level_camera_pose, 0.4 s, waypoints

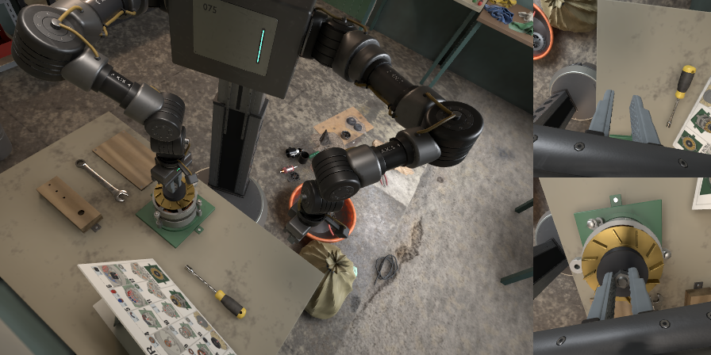R -126 799 490, 0 100 0, -51 0 -86, 18. L 218 741 335, -1 100 0, -68 -1 -73, 22. Base. Camera 973, 15 81 56, 98 -18 0
R468700373500600500449500414018 L555685334499600500432499427022 B500500500

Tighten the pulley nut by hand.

R468700373500600499400500494000
